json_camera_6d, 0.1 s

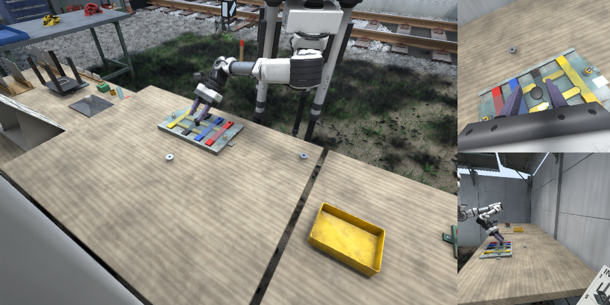R -135 -154 920, -52 84 14, -68 -51 53, 48. Base. Camera 615, 0 -72 -70
{"arm": {"position": [-0.135, -0.154, 0.920], "rotation": [-0.513, -0.184, -0.839, -0.680, -0.509, 0.527], "gripper": 0.048}, "base": [0.000, 0.000, 0.000]}

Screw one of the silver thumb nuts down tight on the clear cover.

{"arm": {"position": [-0.153, -0.141, 0.889], "rotation": [-0.542, -0.050, -0.839, -0.724, -0.478, 0.496], "gripper": 0.048}, "base": [0.000, 0.000, 0.000]}
